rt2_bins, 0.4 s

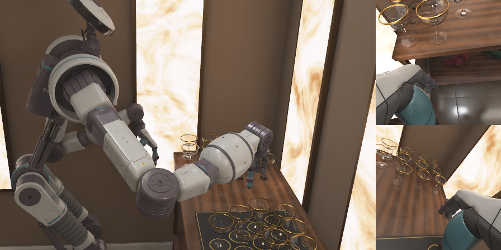R 678 -365 926, 0 0 -100, 69 72 0, 119, tips 21 -12 152, 30 127 154, 6 128 155. L 365 209 747, -42 -26 -87, -89 -8 46, 119, tips 21 14 152, 30 -130 154, 6 -130 154. Base. Camera -86 -1654 1732, 32 87 -38, 94 -33 4

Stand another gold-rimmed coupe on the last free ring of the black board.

0 129 205 130 129 128 121 0 128 128 128 128 128 128 128 128 128 128 128 128 128 128 128 0 128 128 128 128 128 128 128 128 128 128 128 128
